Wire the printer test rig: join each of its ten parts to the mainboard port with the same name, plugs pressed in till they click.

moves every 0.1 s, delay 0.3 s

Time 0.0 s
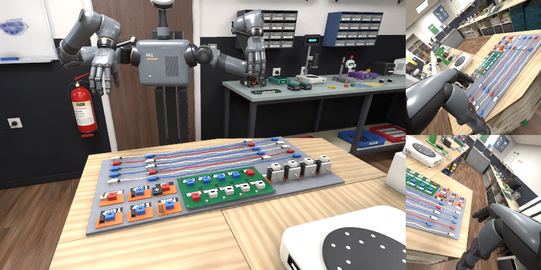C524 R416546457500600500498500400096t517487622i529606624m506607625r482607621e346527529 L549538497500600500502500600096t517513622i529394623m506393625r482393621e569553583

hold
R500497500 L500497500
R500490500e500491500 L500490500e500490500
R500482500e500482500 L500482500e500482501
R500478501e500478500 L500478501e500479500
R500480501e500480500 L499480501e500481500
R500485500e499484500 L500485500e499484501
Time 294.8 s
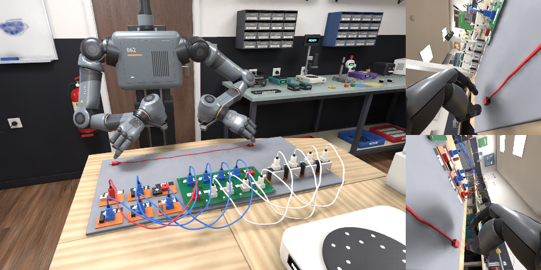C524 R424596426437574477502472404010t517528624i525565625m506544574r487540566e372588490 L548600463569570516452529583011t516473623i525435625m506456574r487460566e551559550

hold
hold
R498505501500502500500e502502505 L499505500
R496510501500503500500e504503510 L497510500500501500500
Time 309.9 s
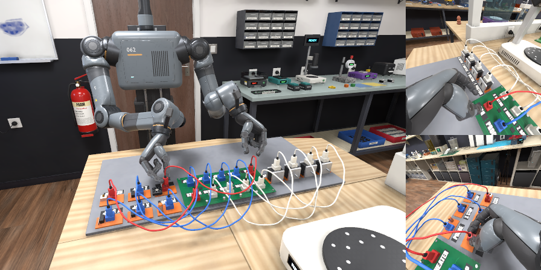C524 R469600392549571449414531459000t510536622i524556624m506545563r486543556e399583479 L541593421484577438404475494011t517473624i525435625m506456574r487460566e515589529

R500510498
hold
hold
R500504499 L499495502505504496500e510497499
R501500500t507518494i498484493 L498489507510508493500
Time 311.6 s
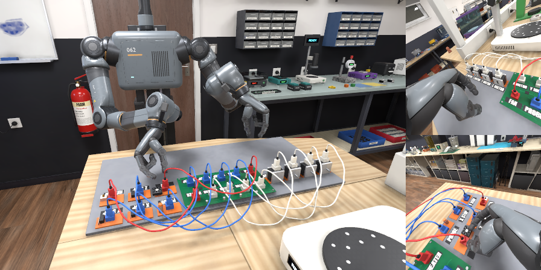C524 R463596396549574454414530458010t514528623i525565624m506544569r487540562e396585481 L545581436498599484404503527011t517473624i525435625m506456574r487460566e533580528

R464488501504486511500e468494493 L509494512511510492500
R464489500504487512500e471494496 L509495512511509492500
R464489500504487512500e472493496 L505497508507506495500
R464490500505488512500e473492495
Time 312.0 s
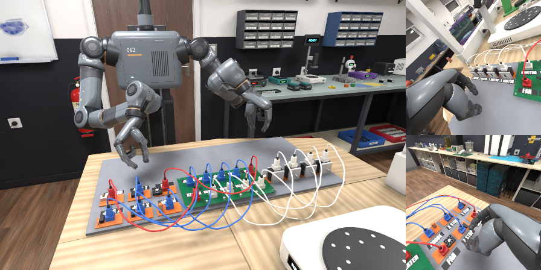C524 R450590400546581465420521444010t516528623i525565625m506544574r487540566e380584476 L549579441508600500409508540011t517473624i525435625m506456574r487460566e540575529

R463491499505489512500e471488493
R464490499504489513500e470485492
R465489500504490514500e473484492
R466490500505491514500
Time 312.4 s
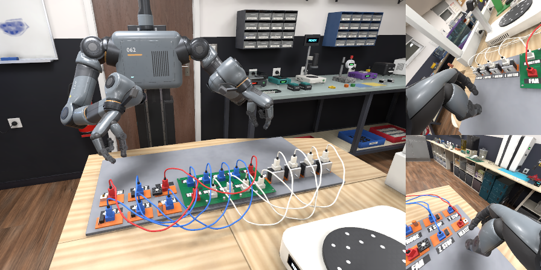C524 R432585401534592480431510428010t516528623i525565625m506543575r487540566e367581475 L552577445516598509413510549011t517473624i525435625m506456574r487460566e544572531

R466490500505492515500
R465490501505493516500
R465491501504495516500
R466494502504497516500e477479494
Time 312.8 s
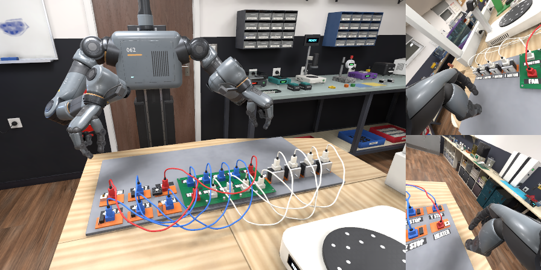C524 R415581401517598491442502419010t516528623i525565625m506543575r487540566e355574472 L552577444516598509413510549011t517473624i525435625m506456574r487460566e544572531

R469496503504498516500e468462489
R473498503503500514500e467455488
R483499501501501508500e481471493
Re494491498
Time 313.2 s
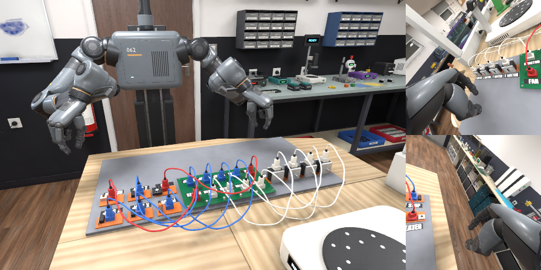C524 R399578402493600498448494415010t516528623i525565625m506543575r487540566e346567470 L552577444516598509413510549011t517473624i525435625m506456574r487460566e544572531

hold
hold
hold
hold
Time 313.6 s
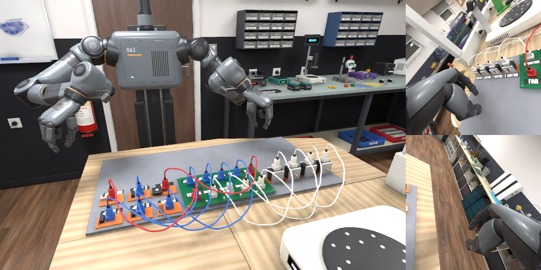C524 R393577403482598499449490415010t516528623i525565625m506543575r487540566e337554467 L552577444516598509413510549011t517473624i525435625m506456574r487460566e543572531

hold
hold
hold
hold
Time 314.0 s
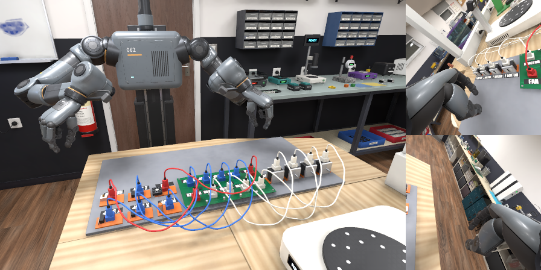C524 R393577403482598499449490415010t516528623i525565625m506543575r487540566e337554467 L552577444516598509413510549011t517473624i525435625m506456574r487460566e544572531

hold
hold
hold
hold
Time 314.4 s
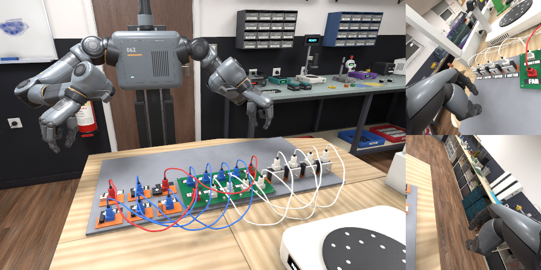C524 R393577403482598499448490415010t516528623i525565625m506543575r487540566e337554467 L552577444516598509413510549011t517473624i525435625m506456574r487460566e544572531

done
